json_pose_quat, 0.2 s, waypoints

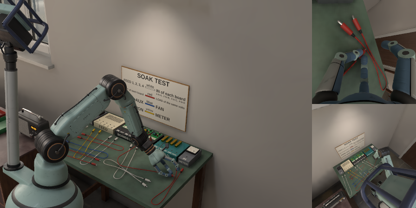R 442 -332 22, 15 -73 -67, -78 -51 37, 35, tips 0 -11 147, 47 27 147, -9 6 146. Base. Camera -765 -1051 1131, 74 51 -45, 58 -82 3
{"arm": {"position": [0.442, -0.332, 0.022], "rotation": [0.329, 0.835, -0.370, 0.238], "gripper": 0.035, "thumb": [0.000, -0.011, 0.147], "index": [0.047, 0.027, 0.147], "middle": [-0.009, 0.006, 0.146]}, "base": [0.000, 0.000, 0.000]}

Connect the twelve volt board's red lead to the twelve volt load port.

{"arm": {"position": [0.440, -0.323, 0.022], "rotation": [0.329, 0.836, -0.370, 0.239], "thumb": [0.000, -0.012, 0.146], "middle": [-0.010, 0.006, 0.146]}, "base": [0.001, 0.000, 0.000]}
